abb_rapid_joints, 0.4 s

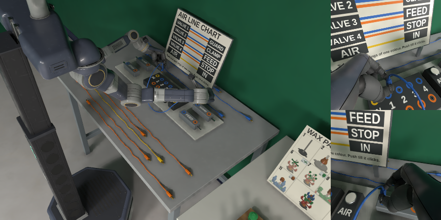R joints -6 41 51 57 17 -70 -28, 632 -234 952, 5 57 -82, 100 -9 0, 2, tips 16 36 123, 16 60 125, 7 45 62, -10 43 56, -22 42 50. L joints -17 32 25 68 25 -66 -6, 613 58 982, -5 -57 -82, -100 9 0, 2, tips 18 -35 124, 16 -60 125, 7 -45 62, -11 -43 56, -22 -42 51. Torso joints 731. Base. Camera -221 -1030 1980, 45 56 -70, 79 -61 1
T_ROB_R: MoveAbsJ [-6.4,40.9,51.5,57.5,17.1,-70.4,-28.4], vmax, fine, tool0;
T_ROB_R: g_MoveTo 2.0;
T_ROB_R: Set_thumb [16.2,35.6,123.5];
T_ROB_R: Set_index [15.5,60.4,125.1];
T_ROB_R: Set_middle [6.5,44.8,61.8];
T_ROB_R: Set_ring [-10.1,43.0,55.7];
T_ROB_R: Set_little [-22.1,42.2,50.5];
T_ROB_L: MoveAbsJ [-16.7,32.2,24.9,67.8,25.4,-65.7,-5.7], vmax, fine, tool0;
T_ROB_L: g_MoveTo 2.4;
T_ROB_L: Set_thumb [17.9,-34.8,123.8];
T_ROB_L: Set_index [15.6,-59.6,125.3];
T_ROB_L: Set_middle [6.6,-44.9,62.1];
T_ROB_L: Set_ring [-10.5,-43.0,55.7];
T_ROB_L: Set_little [-22.1,-41.8,50.9];
Set_torso [730.9];
Set_base [0.0,0.0,0.0];

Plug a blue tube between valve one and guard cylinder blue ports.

T_ROB_R: MoveAbsJ [-6.4,40.8,51.5,57.5,17.0,-70.4,-28.4], vmax, fine, tool0;
T_ROB_R: g_MoveTo 0.0;
T_ROB_R: Set_thumb [17.2,48.1,119.4];
T_ROB_R: Set_index [17.5,47.9,121.1];
T_ROB_R: Set_middle [6.5,44.8,62.9];
T_ROB_R: Set_ring [-10.5,43.5,55.3];
T_ROB_R: Set_little [-21.6,41.9,50.6];
T_ROB_L: MoveAbsJ [-16.6,32.0,25.0,67.8,25.5,-65.7,-5.9], vmax, fine, tool0;
T_ROB_L: g_MoveTo 0.6;
T_ROB_L: Set_thumb [18.2,-44.5,120.7];
T_ROB_L: Set_index [17.3,-48.5,121.8];
T_ROB_L: Set_middle [6.6,-45.0,62.1];
T_ROB_L: Set_ring [-10.7,-43.3,55.4];
T_ROB_L: Set_little [-21.7,-41.8,51.0];
Set_base [-0.1,0.0,0.0];
